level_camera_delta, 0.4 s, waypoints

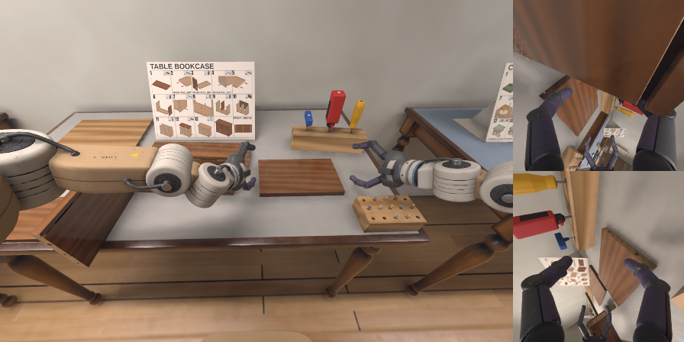R 299 408 455, -40 49 77, 1 85 -53, 80, tips 0 -49 146, 0 48 147. L -13 408 448, 35 49 80, -2 -85 53, 81, tips 0 49 146, 0 -49 147. Base. Head 0 44. Camera 508, 0 70 72, 100 0 0

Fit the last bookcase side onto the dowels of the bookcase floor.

R496533500501500500500t500500500i500500500 L504533499500500500501t500501500i500500500 B500500500
